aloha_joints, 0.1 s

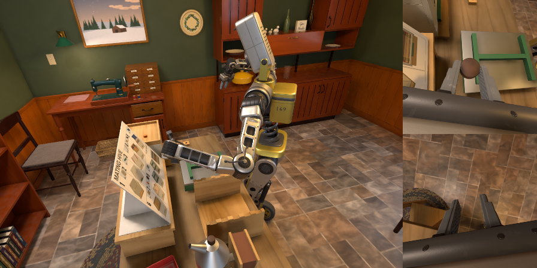R joints 63 88 -52 124 -106 90 64, 393 -412 274, 35 -20 -91, -50 -86 -1, 34. L joints -15 61 31 95 -73 93 -72, 358 415 199, 25 -67 -70, -94 -35 0, 31. Torso joints 468. Base. Camera -104 1148 826, 36 -78 -51, -92 -38 -5
[-0.253, 1.072, 0.537, 1.659, -1.266, 1.628, -1.258, 0.29, 1.104, 1.540, -0.904, 2.159, -1.848, 1.562, 1.121, 0.31, 0.468, 0.000, 0.000, 0.000]

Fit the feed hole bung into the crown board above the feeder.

[-0.255, 1.070, 0.540, 1.659, -1.267, 1.628, -1.258, 0.00, 1.104, 1.536, -0.904, 2.157, -1.849, 1.566, 1.121, 0.31, 0.468, 0.000, 0.000, -0.090]
